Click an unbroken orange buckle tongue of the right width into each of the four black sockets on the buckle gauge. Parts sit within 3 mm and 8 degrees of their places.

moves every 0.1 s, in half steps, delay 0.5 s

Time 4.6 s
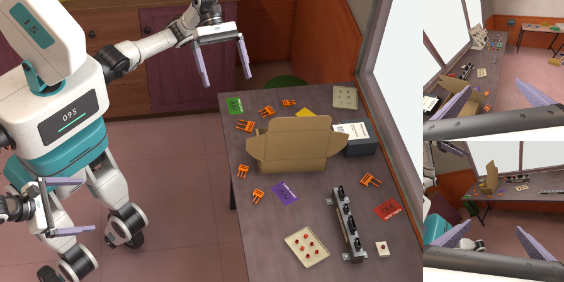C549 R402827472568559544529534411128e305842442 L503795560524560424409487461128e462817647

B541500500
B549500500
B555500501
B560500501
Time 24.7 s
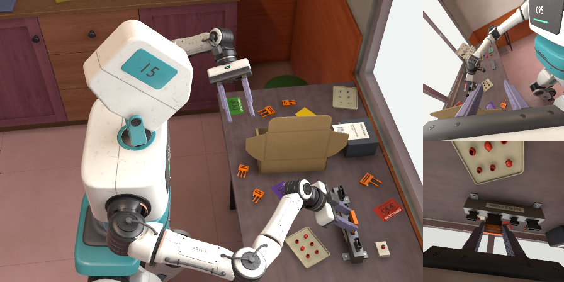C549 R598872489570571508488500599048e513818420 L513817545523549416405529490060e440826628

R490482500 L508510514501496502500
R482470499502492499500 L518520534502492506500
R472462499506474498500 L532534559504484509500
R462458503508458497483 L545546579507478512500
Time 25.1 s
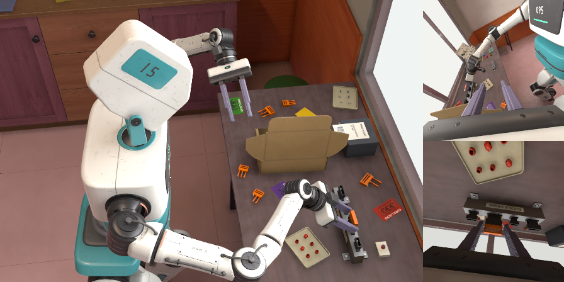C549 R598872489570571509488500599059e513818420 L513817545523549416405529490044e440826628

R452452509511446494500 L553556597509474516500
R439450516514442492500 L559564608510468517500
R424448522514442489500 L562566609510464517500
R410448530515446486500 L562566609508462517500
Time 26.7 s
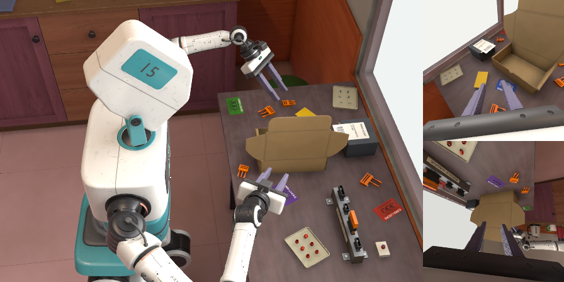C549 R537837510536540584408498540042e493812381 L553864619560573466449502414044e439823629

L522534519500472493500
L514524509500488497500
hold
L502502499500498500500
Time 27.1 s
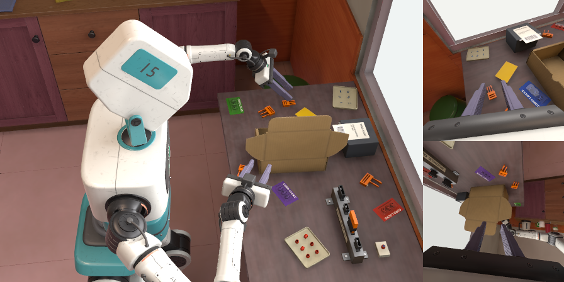C549 R527834514532536588406500534042e493815381 L565879635568573501501500400044e444830626

hold
hold
L506510501
L510522500
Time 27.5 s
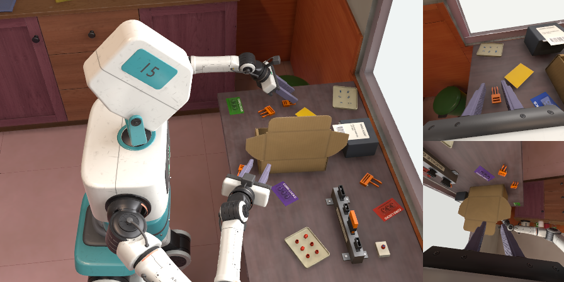C549 R527834515531536588406500534042e493815381 L568885638570571510514500401044e446835624

L510528500
L509530498
L506522501
L504512499
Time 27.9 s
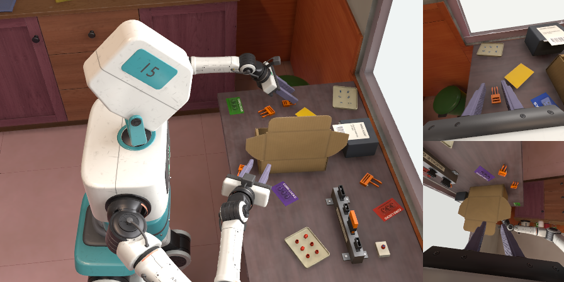C549 R527834514531536588406500534042e493815381 L568885638570571511515500401044e446835624

L501506502
hold
hold
L499500498500500500471
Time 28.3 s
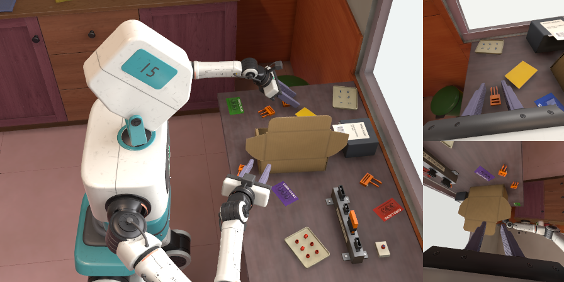C549 R527834514531536588406500534042e493815381 L570891638570571510515500401044e448838622

hold
L500500500
hold
hold
hold
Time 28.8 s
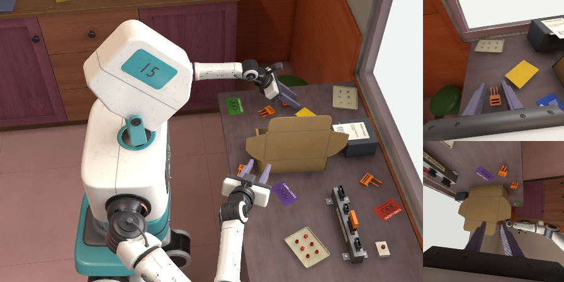C549 R527834514531536588406500534042e493815381 L570892638570571511515500401044e449839621

hold
L500500500500500500494
hold
hold
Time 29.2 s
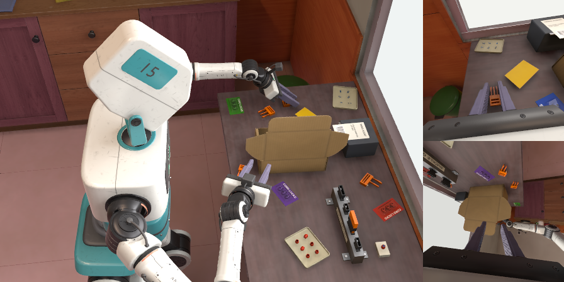C549 R527834514531536588406500534042e493815381 L570892638570571511515500401020e449839621

L500486500
L499466498
L491436494497498502500
L479412486491496504500
L465396474483490510500
L451390462475486516500
L440392450470484520500e493448520
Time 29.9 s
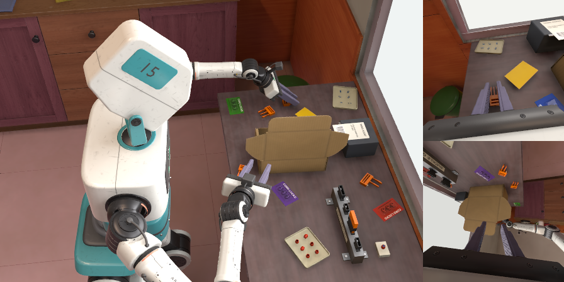C549 R527834515531536588406500534042e493815381 L570890638570571511515500401019e449839621

L430400440470484523500
L424408432472484523500
L422414426474482522500
L421420419474482522500
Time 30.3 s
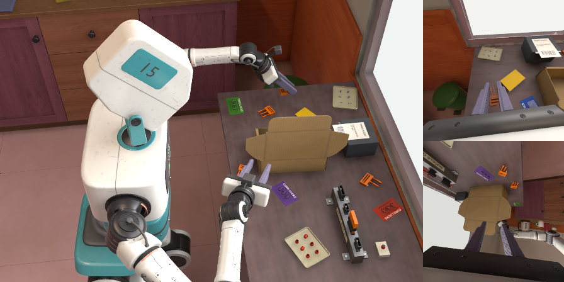C549 R527834515531536588406500534042e493815381 L564870634565575508521492403019e446830626

L419426413475484524500
L422432406478482524500
L425436401478482524500e539484495
L431440395478482524500e556482491
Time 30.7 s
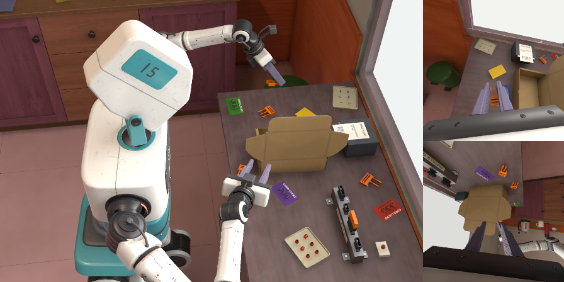C549 R527834514531536588406500534042e493815381 L549848620552585499536477410019e444818630

L438446391479480526500e569482485
L449454383480480527500e583474477
L459458373480478530500e587460472
L477470367480476533500e590450463
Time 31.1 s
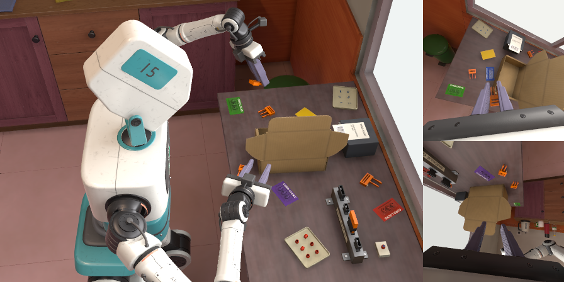C549 R527834514531536588406500534042e493815381 L530831598537592489555469422019e449811631

Re499496498 L497482367480474537500e585446456
L521504372482472539500e577450452
L540526380485472536500e577468442
L553552395487476532500
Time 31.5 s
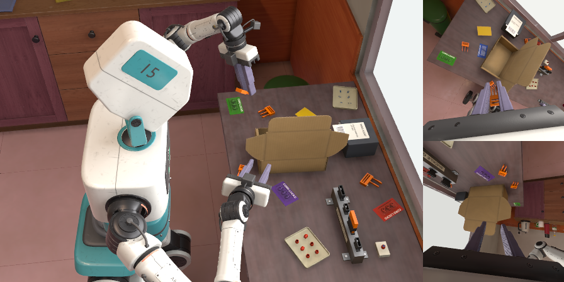C549 R527834515531536588406500534042e493815381 L518820573521596481572472437019e465805627

L560574410489480526500
L548588431494486515500
L529590453498492507500
L516570471
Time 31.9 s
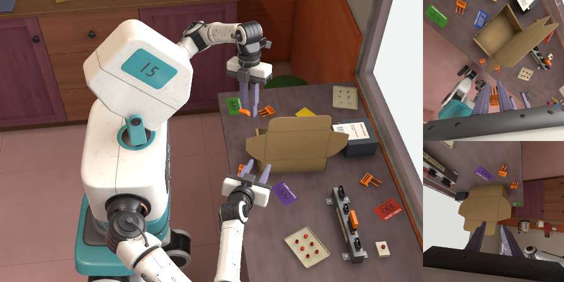C549 R527834514531536588406500534042e493815381 L520820549501596472588486454019e479796619

L506546485
L502522493
L500508497
hold
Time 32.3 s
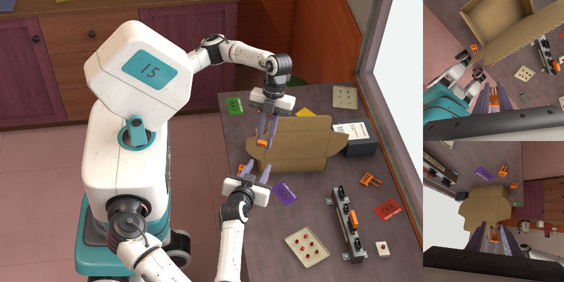C549 R527834514531536588406500534042e493815381 L531839530487593466594501466019e493802606

hold
R504500509
R509500518
R510502527
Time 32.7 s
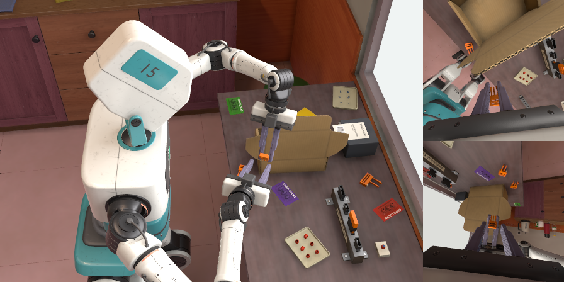C549 R527834514531536588406500534042e493815381 L532845528488593466594500467019e494805605

R513508530
R512510529500500503500
R509510526
R506508518
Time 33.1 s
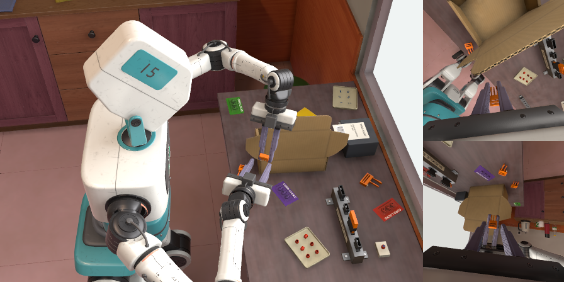C549 R528834516531536588406500533042e495815383 L532845528488593466594500467019e494805605

R503504510
hold
R500500500
hold
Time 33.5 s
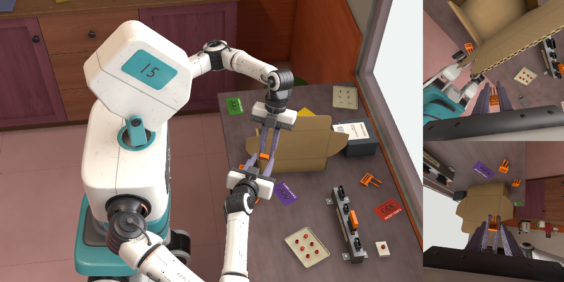C549 R530836522531537588406499533042e498817388 L532845528488593466594500467019e494805605

R500500500500500500473
hold
hold
hold
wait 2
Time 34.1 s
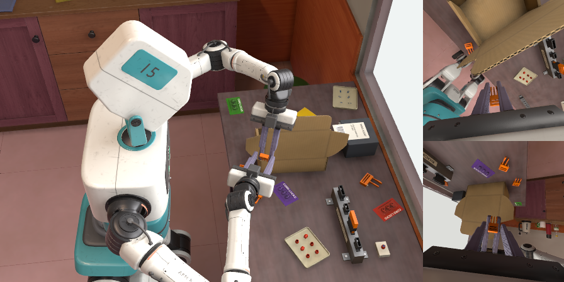C549 R531837524531537588406499533042e500818391 L532845528488593466594500467019e494805605

hold
hold
hold
hold
L500500500500500500517
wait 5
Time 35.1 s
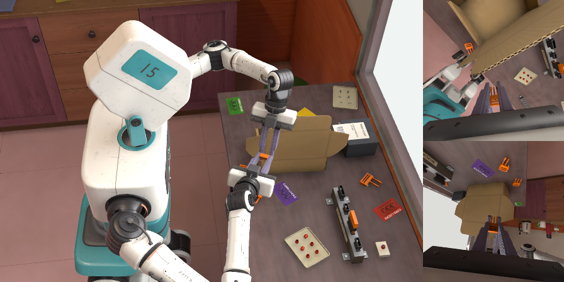C549 R531837524531537588406499534025e500818391 L532845528488593466594500467019e494805605

R500502493 L500494503
R494506479 L503480508
R500514460497508502500 L506456515
R519522443490522510500 L507428522
R554526439484536519500 L508408524
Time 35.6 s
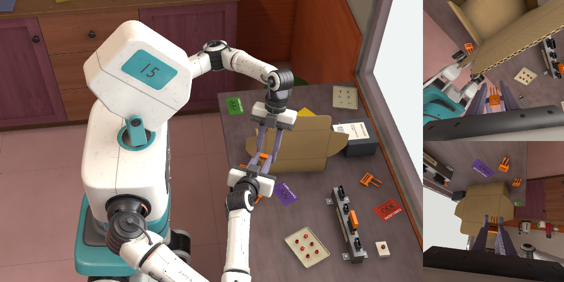C549 R530837524531537588406499533025e500818391 L532845528488593466594500467036e494805605

R594528449481546522500 L506402521e502444493
R621528464480548520500 L506418515e498436494
R632528476483548518500e549482561 L504446509e493446498
R637528482485546514500 L501470504e493468500
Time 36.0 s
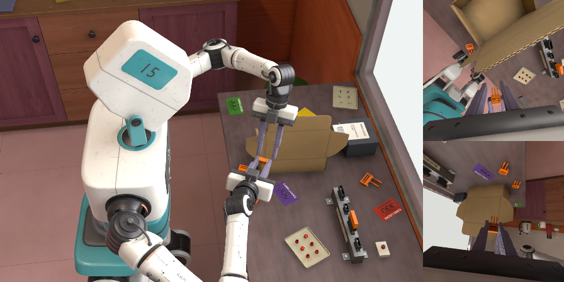C549 R531839518534539585408498538025e496819386 L533838531488593466594500467036e494801605

R639530488487544512500 Le497484500
R634536494487548510500
R628542496486552508500
R608548497488552507500
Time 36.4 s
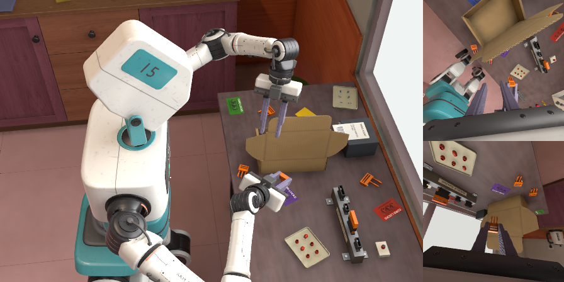C549 R552845508552556565426492567025e502816394 L534819535488593466594500467036e494788604

R579552498490552503500
R548552501492540499500
R520542503494522499500
R506528501
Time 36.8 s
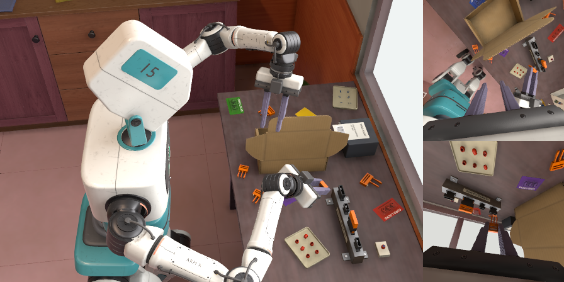C549 R579851506563566541450493587025e510814408 L534816535488593466594500467036e493786604

hold
R500504500
hold
hold
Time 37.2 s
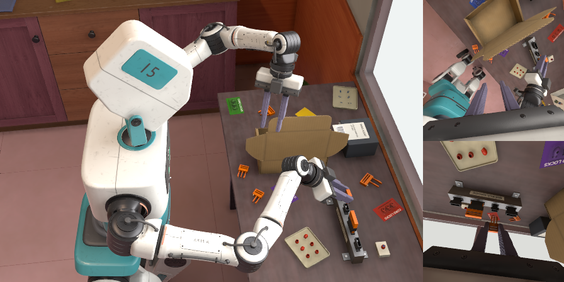C549 R597862505570571511485499599025e514815431 L534816535488593466594500467036e493786604

R500494500502500493500
R500490500502500486500
R500496500502500486500
R498504501502500486500
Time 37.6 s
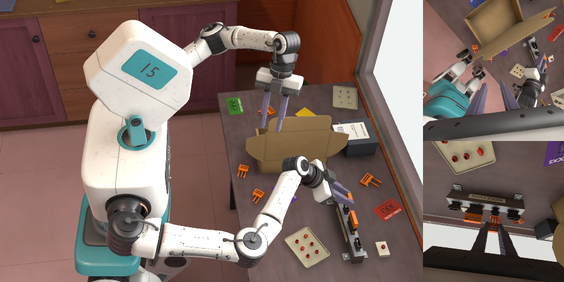C549 R598866505570571509488500599025e514817434 L534816535488593466594500467036e493786604

R498504501
hold
hold
R501504502501500504500
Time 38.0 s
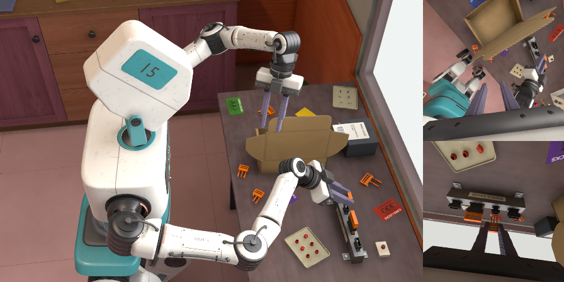C549 R597865505574566509488500599025e514817432 L534816535488593466594500467036e493787604

R498506501499500508500
R498506501499500508500
R500506500499500508500
R500512500
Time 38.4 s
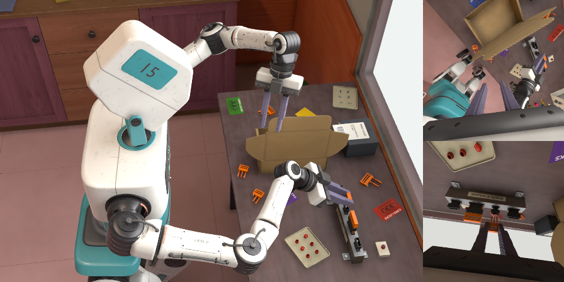C549 R597866505578562510488499599025e514819431 L534816535488593466594500467036e493787604

R500516500
R498514501
R500506500
hold
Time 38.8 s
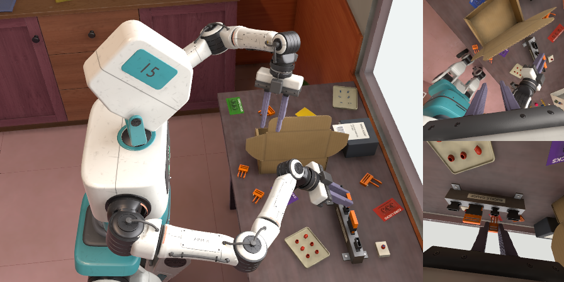C549 R597867505574567509488499599025e514819432 L534816535488593466594500467036e493787604

hold
R501514502
R501528502
R500528500498500501500
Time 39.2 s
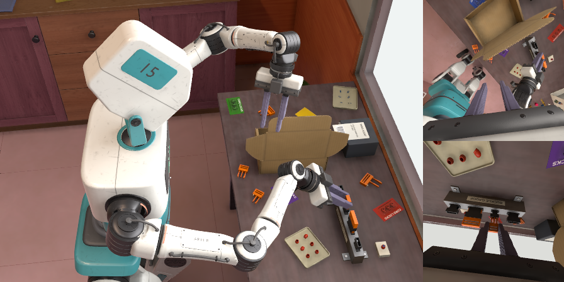C549 R597869505573568509488499599025e514819433 L534816535488593466594500467036e493786604

R500520500500500503500
R500528497501502504500
R498536494499502506500
R498540494498502507500
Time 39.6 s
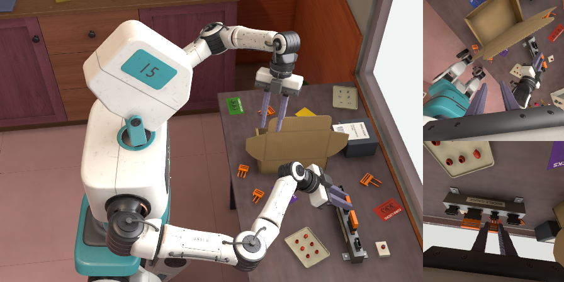C549 R597872505573568509488499599025e514820433 L534816535488593466594500467036e493786604

R495546494
R494546492498500507500
R494546492
hold
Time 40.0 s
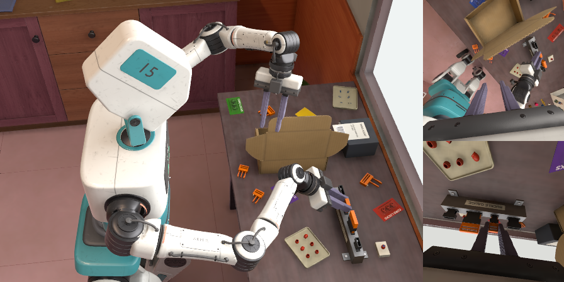C549 R597874505573568509488500599025e513821434 L534816535488593466594500467036e493786604

hold
R496528495498500501500
R497512500500500500500e498510497
R498502501500500497500e498510497 L504500499
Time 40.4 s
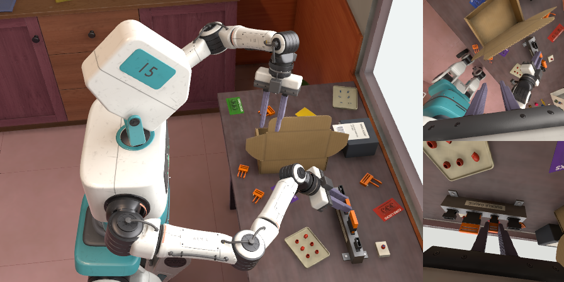C549 R597874505572569509489500599025e513821434 L534816535488593466594500467036e493786604

R500494503
hold
R500494503501500494500
hold
hold
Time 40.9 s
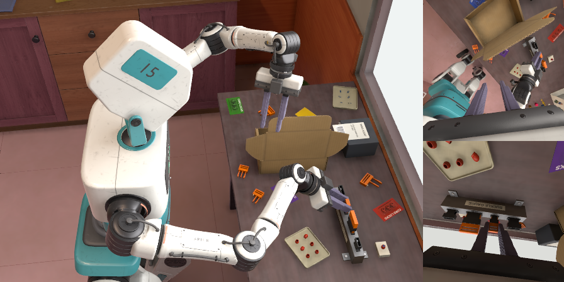C549 R597874505572569508489500599025e513821434 L534817535488593466594500467036e493787604

R500494503501498494510 L498500501500500500522
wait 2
R500496500500500497500
R499498498 L501500502
R492488499502500499500 L501494512500502497500
R485478496506500501500 L500486527502504493500
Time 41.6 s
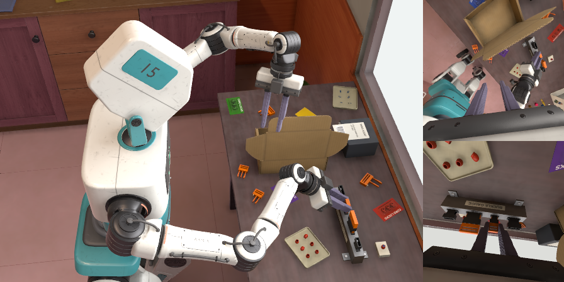C549 R597874505572569508489499599025e513822434 L534816535488593466594500467036e493786604

R482474496524500505500 L500476553508508487500e472474523
R478472497542502509500 L499470578512512483500e455460534
R475472494555502516500 L499468601516516478500e443460541
R475470496561502521500 L501474617518518474500e437474545
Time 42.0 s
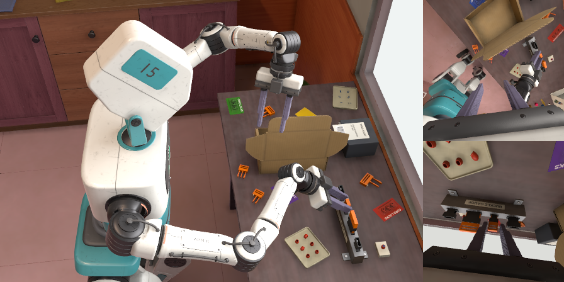C549 R597873506573568509489499599035e513821434 L534816535488593466594500467058e493786604

R472468496563502527500 L502490626521520474500e433492548
R468464494563500530521 L501506627524520475500e438512547
R464462489560500533500 L501522624526520475500
R459460489558498537500 L502538619526522475500
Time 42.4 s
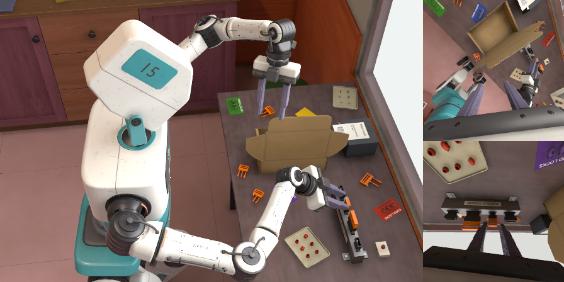C549 R593868505571568520490482598035e512822424 L534811547495596472592494461058e487781609

R452456489554496542500 L503556610528522477500
R445450487551494544500 L504572602529520478500
R437446483549492545500 L504584592528518481500
R431444482546492548500 L503592580528518481500
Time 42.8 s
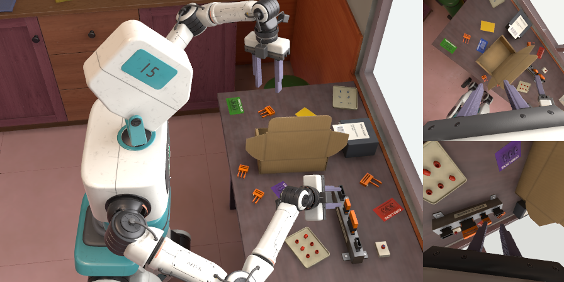C549 R586859503556562555501434575035e504828404 L534809577513598488581482444058e469781622

R423442481542488549500 L505600569527516482500
R418438477537486550500 L505606559526514485500
R412436473533484550500 L506612548525514486500
R405436474529482548500 L507616540523514488500
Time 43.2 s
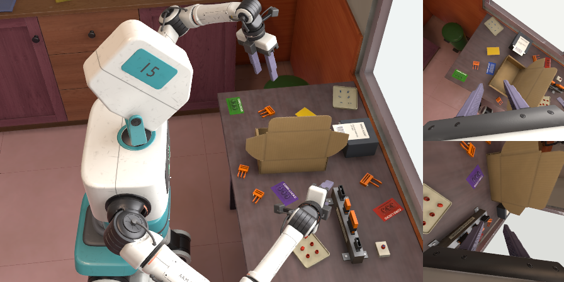C549 R576850501539552576522414547056e499830396 L535821599528596503569482430058e457789629

R402434473526482548500 L507618532520510490500
R401434472524482545500 L505618524514506492500
R408440474520482540500 L506610515508504497500
R419448479515482534500 L507594510
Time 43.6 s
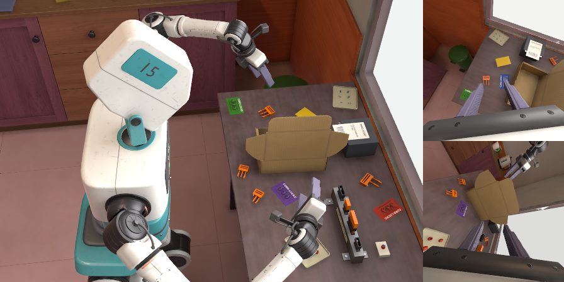C549 R558835495514532594555419520056e490833387 L536846616542588520557491418058e439799633

R441464485510486523500 L505568506
R464478489505492514500 L502540503
R484490495 L500518500
R494498499501496502500
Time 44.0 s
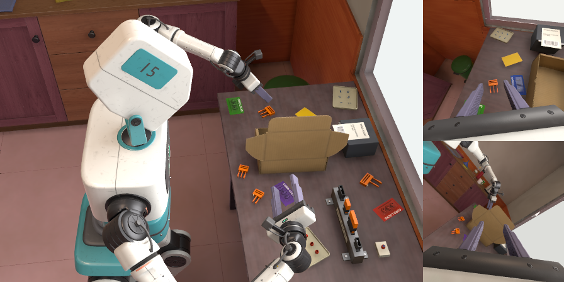C549 R539822489497517598575436514056e484834381 L537869622549583528550499413058e436801633

L500500500502500499500
hold
L500500500
L500502500
